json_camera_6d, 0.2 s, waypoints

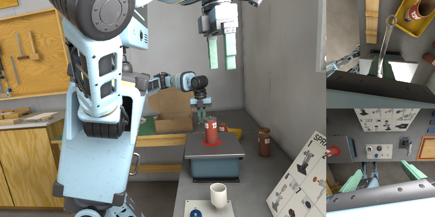R 141 -108 491, 12 97 21, 5 21 -98, 110. L 219 60 1130, 11 97 21, 95 -4 -32, 13. Base. Camera 531, -12 -97 -21
{"right": {"position": [0.141, -0.108, 0.491], "rotation": [0.991, -0.130, 0.020, 0.048, 0.210, -0.976], "gripper": 0.110}, "left": {"position": [0.219, 0.060, 1.130], "rotation": [0.302, -0.240, 0.923, 0.947, -0.041, -0.320], "gripper": 0.013}, "base": [0.000, 0.000, 0.000]}

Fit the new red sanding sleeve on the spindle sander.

{"right": {"position": [0.141, -0.108, 0.491], "rotation": [0.991, -0.130, 0.020, 0.048, 0.211, -0.976], "gripper": 0.110}, "left": {"position": [0.227, 0.030, 1.084], "rotation": [0.351, -0.242, 0.905, 0.930, -0.028, -0.368], "gripper": 0.000}, "base": [0.000, 0.000, 0.000]}
